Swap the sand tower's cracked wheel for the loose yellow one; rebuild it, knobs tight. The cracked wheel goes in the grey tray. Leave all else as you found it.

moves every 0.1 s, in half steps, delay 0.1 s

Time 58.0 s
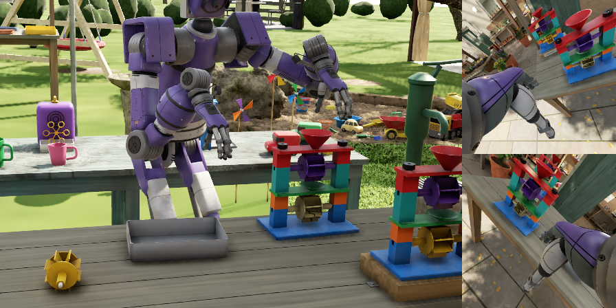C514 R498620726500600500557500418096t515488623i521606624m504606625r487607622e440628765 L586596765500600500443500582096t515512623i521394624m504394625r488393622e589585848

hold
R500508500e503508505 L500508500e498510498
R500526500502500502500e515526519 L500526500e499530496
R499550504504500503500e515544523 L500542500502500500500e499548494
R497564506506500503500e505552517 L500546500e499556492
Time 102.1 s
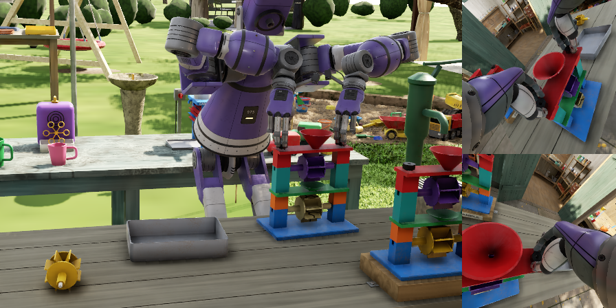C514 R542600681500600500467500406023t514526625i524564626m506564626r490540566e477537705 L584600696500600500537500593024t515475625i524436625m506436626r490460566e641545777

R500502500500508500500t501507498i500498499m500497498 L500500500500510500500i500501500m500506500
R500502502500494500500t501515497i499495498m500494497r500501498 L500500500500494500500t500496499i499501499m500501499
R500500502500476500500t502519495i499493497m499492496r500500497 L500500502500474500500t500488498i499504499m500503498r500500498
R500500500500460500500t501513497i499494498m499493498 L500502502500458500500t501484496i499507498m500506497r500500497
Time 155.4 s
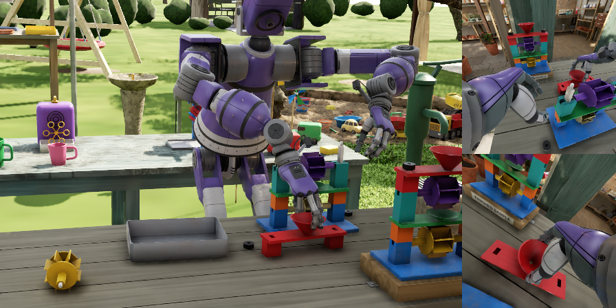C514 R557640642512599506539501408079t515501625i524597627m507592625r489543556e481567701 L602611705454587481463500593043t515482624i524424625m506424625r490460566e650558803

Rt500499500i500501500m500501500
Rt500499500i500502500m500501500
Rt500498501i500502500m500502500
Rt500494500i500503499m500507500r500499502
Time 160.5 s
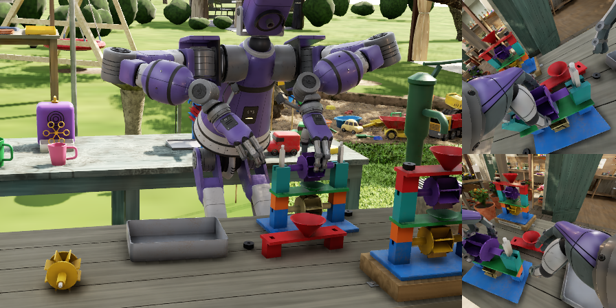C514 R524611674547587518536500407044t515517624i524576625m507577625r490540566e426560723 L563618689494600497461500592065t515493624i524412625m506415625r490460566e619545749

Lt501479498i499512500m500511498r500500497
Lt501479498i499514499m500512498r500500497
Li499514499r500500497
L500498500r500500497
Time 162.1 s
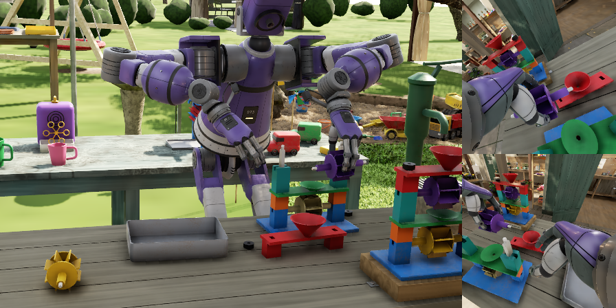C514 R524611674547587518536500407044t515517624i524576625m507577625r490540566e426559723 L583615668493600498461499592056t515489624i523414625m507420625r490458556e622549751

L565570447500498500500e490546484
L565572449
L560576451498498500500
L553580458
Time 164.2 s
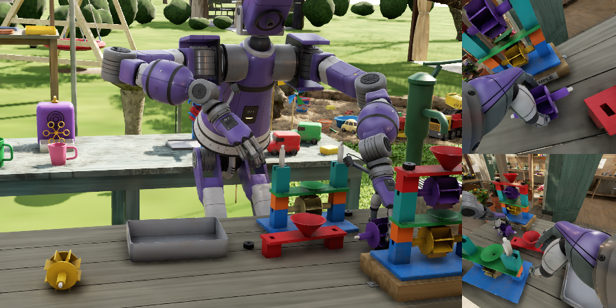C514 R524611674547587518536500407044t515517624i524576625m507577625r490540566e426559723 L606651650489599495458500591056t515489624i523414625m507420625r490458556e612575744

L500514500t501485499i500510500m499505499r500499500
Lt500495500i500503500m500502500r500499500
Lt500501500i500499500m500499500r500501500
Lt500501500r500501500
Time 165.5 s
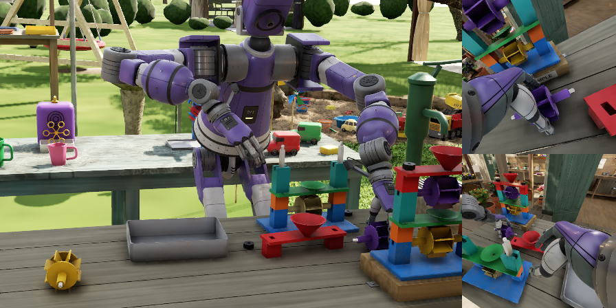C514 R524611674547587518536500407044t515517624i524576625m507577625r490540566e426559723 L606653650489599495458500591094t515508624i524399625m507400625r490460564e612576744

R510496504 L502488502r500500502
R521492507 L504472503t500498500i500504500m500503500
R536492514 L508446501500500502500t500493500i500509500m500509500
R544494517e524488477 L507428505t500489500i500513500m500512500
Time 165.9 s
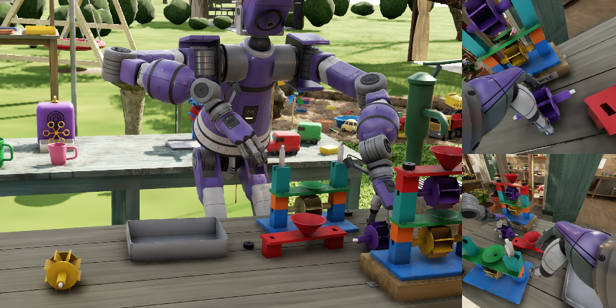C514 R527610675547586518536500407044t515517624i524576625m507577625r490540566e428559721 L607649650489599495458500591089t515506625i524402625m507401625r490460566e615573745

R542500517500498500500 L505416521497502508500t500489500i500512500m500512500e549442526
R530504513 L504414539496502512500t500490500i500513500m500512500
R521508509 L501414559494502515500t500490500i500511500m500512500
R513508506 L495420572493502517500t500490500i500505500m500505500
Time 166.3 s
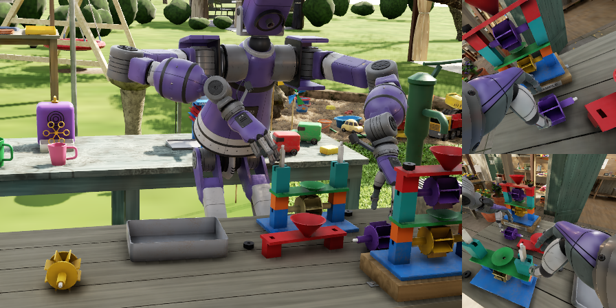C514 R534610678547587518537500407044t515517624i524576625m507577625r490540566e433558717 L607632656484598493459500591059t515492625i524419625m507417625r490460567e627561753

L493424582493504519500t500497500i499500500
L490430588495504519500t500497500i500504500m500503500r500500499e563464587
R500500500 L485434593495504519500t500500499i500502500m500502500
L481440594495504517500t500498500i500501500m500501500
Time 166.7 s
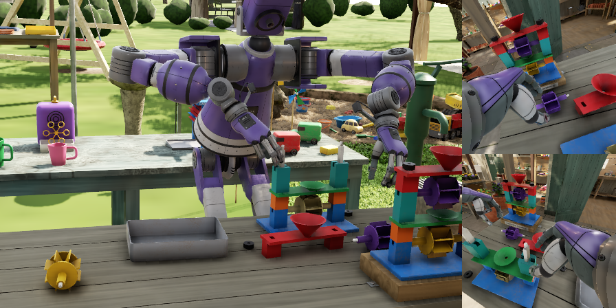C514 R535611678547587518537500407044t515517624i524576625m507577625r490540566e433558717 L605617672472595488461500592048t515486625i524424625m507423625r490460566e640554771

L475450595493502517500t501489499i500504500m500505499r500500499
L469462592493502517500t500498500i501500500m500501500r500500501
L461484583496504515500i500499500r500500501e524506568
L458504564496504514500t499503500e515508545
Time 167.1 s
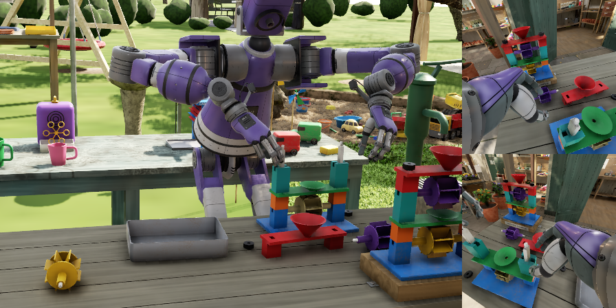C514 R535611678547586518537500407044t515517624i524576625m507577625r490540566e433558717 L599607691461590483462501592040t515480624i524425625m507425625r490460566e647554788

L461518542498502512500t500501500
L472522526499502508500m500499500
L482518511499502504500
L489514504499500504500
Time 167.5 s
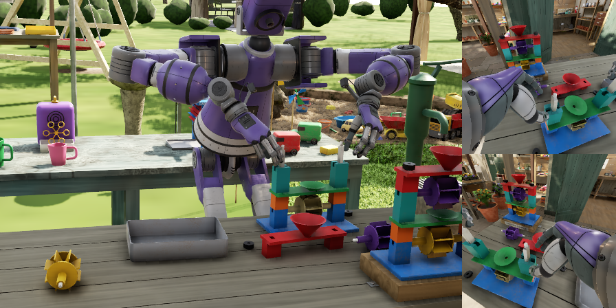C514 R535611678547587518537500407044t515517624i524576625m507577625r490540566e433558717 L592610699455587482464500593044t515483624i524424625m507424625r490460566e648557792

L494508501
hold
hold
hold
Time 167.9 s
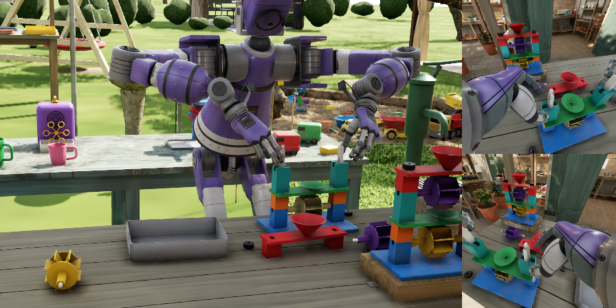C514 R535611678547587518537500407044t515517624i524576625m507577625r490540566e433558717 L591611700453587482463500593044t515483624i524424625m507423625r490460566e648558792

hold
R506510501 L494510497500502500500
R512522504 L489520494
R517534507 L483534493
R521538507 L479538493
R519534507 L481536493
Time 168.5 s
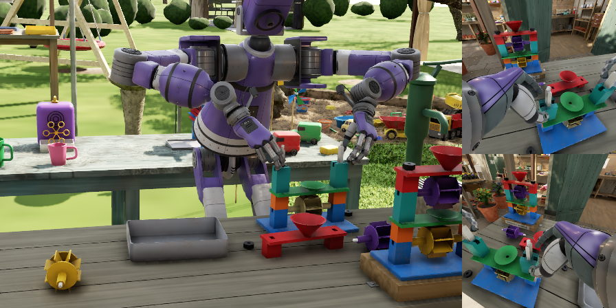C514 R538616679547587518537500407044t515517624i524576625m507577625r490540566e436561715 L588616699453587482464500593044t515483624i524424625m507423625r490460566e648561788

R515528506t500503500i500498500m500497500 L485528494t500497500i500503500m500503500
R510520504t500505500i500495500m500495500 L488520496t500495500i500505500m500505500
R508514501t500505500m500495500 L492512497i500505500
R504506501t500504500i500496500m500495500 Lt500496500i500505500m500505500
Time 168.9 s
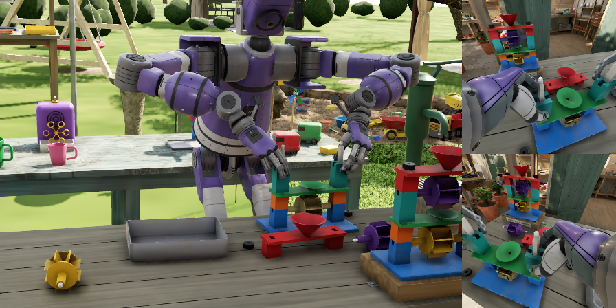C514 R541622680547587518537500407037t515520624i524573625m507573625r490540566e438563713 L585622697453587482464500593037t515479624i524427625m507427625r490460566e647563785

Rt500504500i500495500m500495500 L500502500500502500500t500496500i500505500m500505500
Rt500504500m500495500 Li500505500m500505500
Rt500504500i500496500m500495500 L500500500500500500500t500496500i500505500m500505500
Rt499500500i499500500m500499500 Lt500496500i500499500m500499500
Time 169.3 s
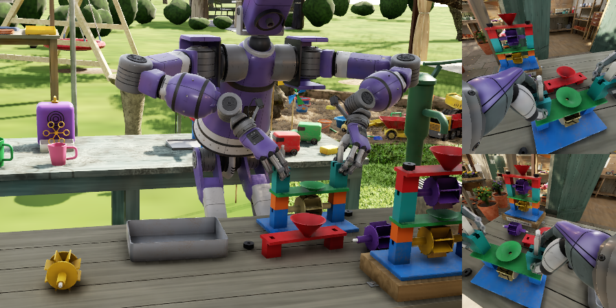C514 R541622680547587518537500407028t515525625i524568625m507567626r490540566e439564713 L585622697453587482465500594028t515475624i524433626m507433626r490460566e647563785

Rt500508498i499497499m499496498r500500499 Lt500496499i500502499m500502499
Rt501516496i499493498m499493497r500500497 Lt501489497i499507498m499506498r500500498
Rt502522493i499490497m499490496 Lt501482495i499512497m499511496r500500497
R500498500r500500497 L500498500t502480494m499511496r500500497
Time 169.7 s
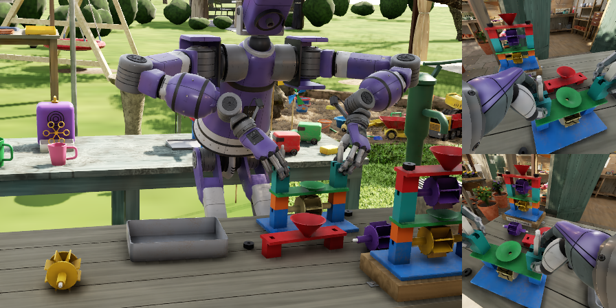C514 R541622680547587518537500407025t515527624i523567625m506567625r490540563e439564713 L585622697453587482465500594025t515474624i524433625m506433625r490460565e647563785

R500486500i499489497m500489496r500500497 L500486500t502480494i499511497r500500497e500488500
R500470500 L500470500r500500497e502476502
R500454500r500500497e495476503 L500454500i498511497r500500497
R500444502e497468504 L500444502r500500497
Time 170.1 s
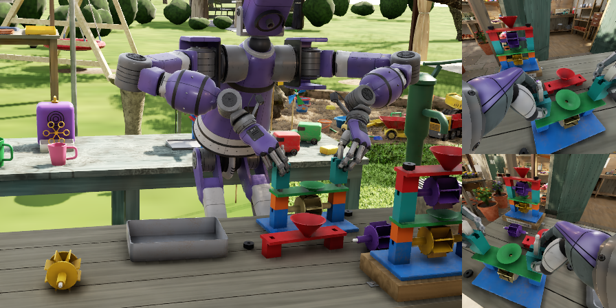C514 R541617680547587518537500407025t515527624i524567625m506567625r490540560e438562713 L585617697453587482465500593025t515473624i524434625m506434625r490460561e647560785

R500436500r500501497e495464505 L500436500
R500440500 L500442502r500499497
R500438500 L500438500
R500438500r500501499 L500438500
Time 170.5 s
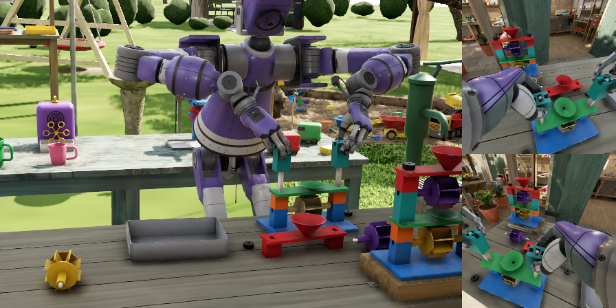C514 R541604680547587518537500407025t515527624i524567625m506566625r490541557e437555715 L585604697453587482465500594025t515473624i523434625m506434625r490459557e647553787

R500440500 L500440500r500499499
R500438500 L500440500
R498438500r499501499e501468506 L502438500
R497438495 L504440501r499499499
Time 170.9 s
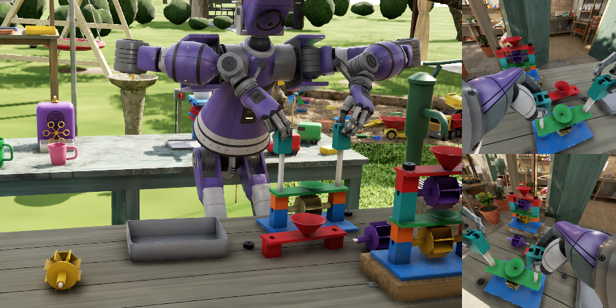C514 R541592680547587518537500407025t515527624i524567625m506566625r490542556e437550716 L585592697453587482465500594025t515473624i523434625m506434625r490458556e646549788

R488448484 L519448505
R479462468 L537460510
R467490452 L554488515
R462520445 L560518517500498500500e513516547
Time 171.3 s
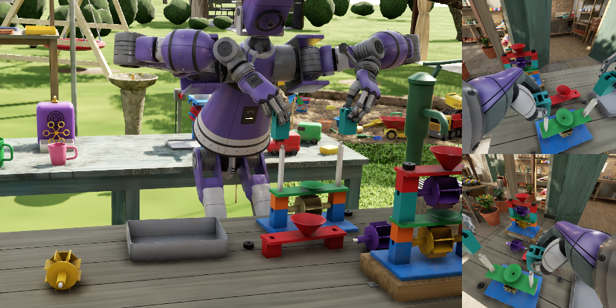C514 R537584674547587518537500407025t515527624i524567625m506566625r489543556e435548717 L592584699453587482465500594025t515473624i523434625m506434625r489457556e648548794

R464558448 L556558517
R469584455 L548584514
R475606464 L535606510
R484608475e501536496 L519610505500498500500
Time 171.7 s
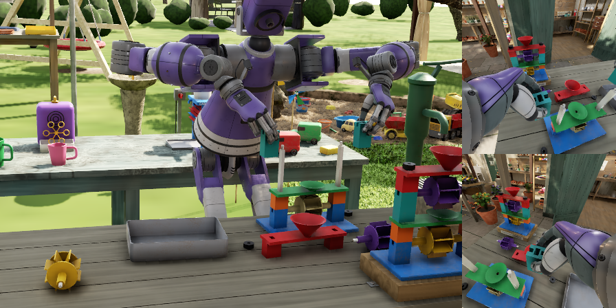C514 R531599665547586519537500407025t515527624i524567625m506566625r489543556e434555717 L602599702453586482464500593025t515473624i523434625m506434625r489457556e650555801

R488614484e505534493 L510616504e499532492
R491614491500498500500e509536491 L504616503
R495612493e512540490 L500612500
R495614495e516540488 L500612500
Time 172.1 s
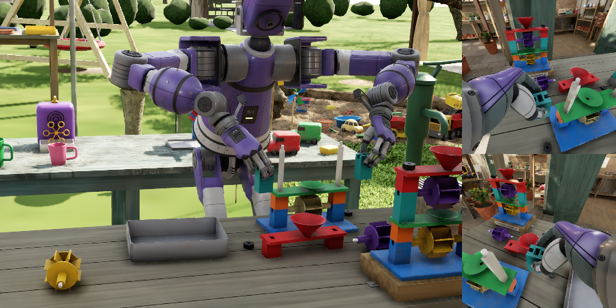C514 R529623662546586519538500407024t515527624i524567625m506566625r489543556e436563715 L603623702453587482463500593025t515473624i523434625m506434625r489457556e650562799

R497604495 L500602502
R499586496 L500586500
R498566498 L498566500500498500500
R498546500 L500546500
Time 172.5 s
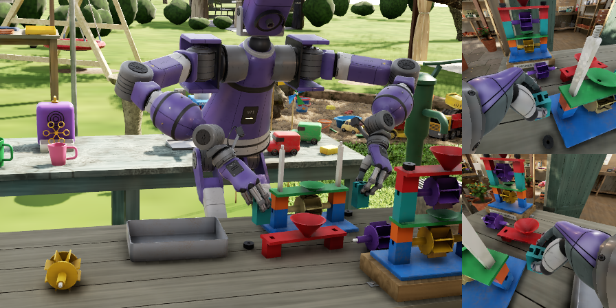C514 R528642662546586519538500407024t515527624i524567625m506566625r489543556e439571713 L603642703453587482463500593025t515473624i523434625m506434625r489457556e649571795

R500528500 L500526500
R500518500 L500518500
R500508498 L500508500
hold
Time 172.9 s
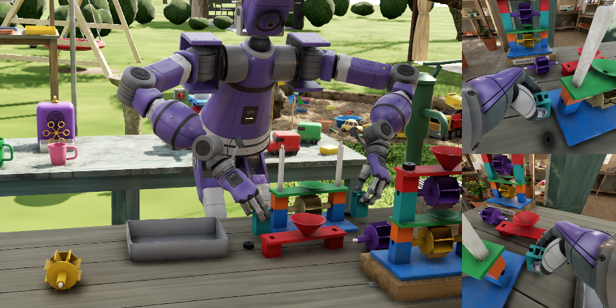C514 R528646662546587519538500407024t515527624i524567625m506566625r489543556e440573713 L602646703453586481463500593025t515473624i523434625m506434625r489457556e649574794

hold
Lt501480494
hold
hold
R500510500498500500500 L500512500
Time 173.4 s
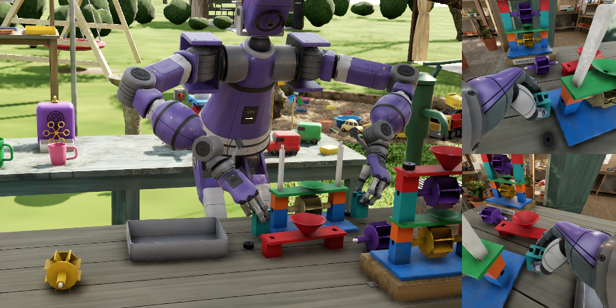C514 R528646662546587519538500407024t515527624i524567625m506566625r489543556e440573713 L603646703453587481463500593025t515473624i523434625m506434625r489457556e649574795

R502520500 L500522498498502500500
R502522500498498502500 L500524498
R500516500t501515496i499492498m500492497 L500518498t501484496i499508498m500507498
R500510500500500500500t500505499i500497499m500497499 Lt500495499i500503499m500503499
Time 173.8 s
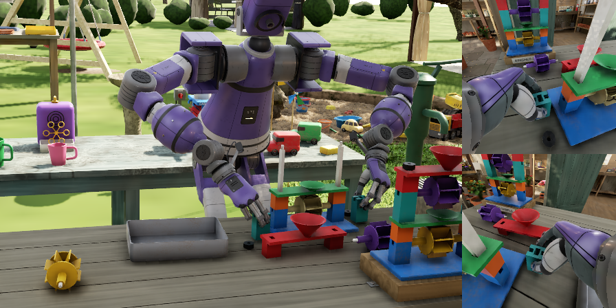C514 R528650662546587518538499408025t515527624i524567625m506566625r489543556e441575712 L603650702453586481463501593025t514473624i523434625m506434625r489457556e648576794

Rt500499500i500501500m500501500 Lt500501500i500499500m500499500
Rt500499500i500502500 Lt500501500i500499500m500499500
Rt500499500i500502500m500502500 L500502500t500501500i500498500m500498500
Rt500498500i500502500m500502500 Lt500502500i500498500m500498500
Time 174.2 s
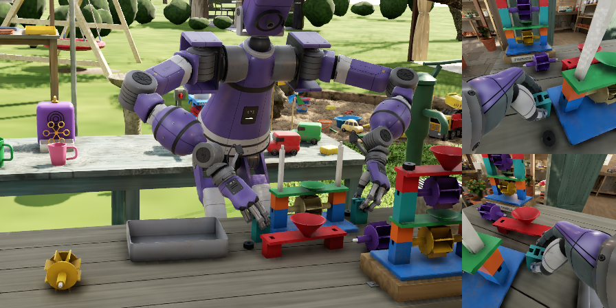C514 R528651662546587518538499408029t515525624i524568625m507568625r489543556e441576712 L603650702453586481463501593028t514476624i524432625m506432625r489457556e648576794

Rt500495500i500505500m500506500r500499502 Lt500506500i500494500m500494500r500501502
Rt500493500i500506500m500507500r500499505 Lt500507500i500493500m500493500r500501505
Ri500505500r501499505 Lr501501505
Rr501499506 Lt501502500i500497500r501501506
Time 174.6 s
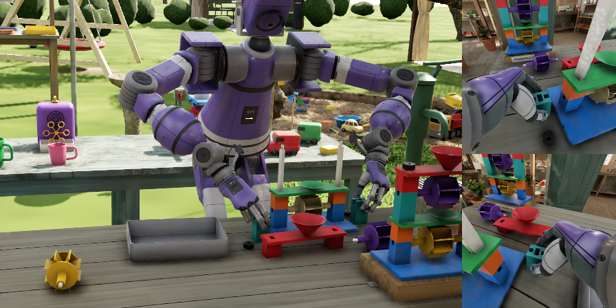C514 R528651662546587518538499408040t515519624i524574625m507575625r489542559e441576712 L603651702453586481463501593041t514481624i524426625m506425625r489458559e648577794

R498498500r500499505 L502498500r500501505
R492488499i500501500r500499504 L508488503r500501504
R486476496 L513474506t500502500i500498500m500498500e505472507
R479460491r500500501 L521458509500502500500t500508500i500492500m500492500r500500501e508460515
